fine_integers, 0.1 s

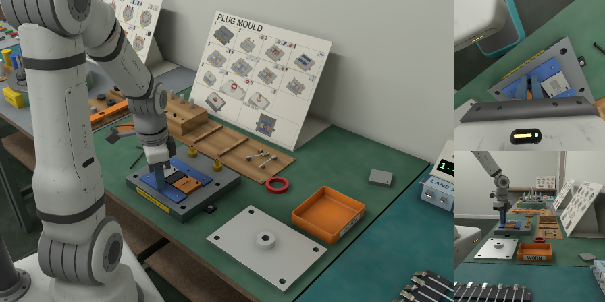R 297 215 47, 0 0 -100, 28 96 0, 8. Camera -23 -626 729, 43 71 -56, 84 -54 -4
29697,21549,4691,4370,31093,-32,850

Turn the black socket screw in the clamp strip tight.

29684,21612,4675,6918,30629,-32,0
